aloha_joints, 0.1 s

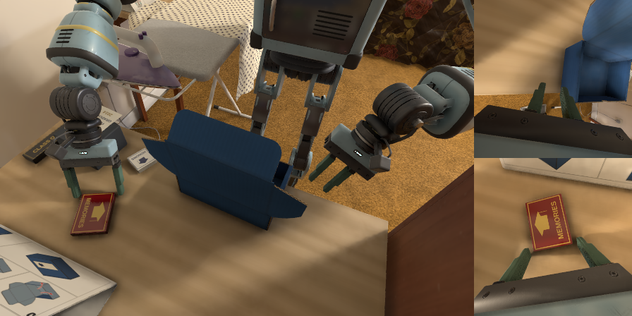R joints 79 36 -106 48 109 -31 -21, 629 -356 17, 43 20 -88, 42 -91 -1, 90. L joints 54 42 -65 105 53 -61 49, 466 133 92, 31 -38 -87, -19 -92 34, 30. Torso joints 507. Base. Camera 838 43 565, -60 -17 -78, -33 94 4
[0.950, 0.730, -1.141, 1.840, 0.933, -1.060, 0.855, 0.27, 1.387, 0.633, -1.854, 0.841, 1.896, -0.536, -0.364, 0.82, 0.507, 0.000, 0.000, 0.000]

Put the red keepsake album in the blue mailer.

[0.950, 0.730, -1.141, 1.840, 0.934, -1.060, 0.855, 0.27, 1.384, 0.621, -1.845, 0.819, 1.903, -0.545, -0.377, 0.82, 0.507, 0.000, 0.000, 0.000]
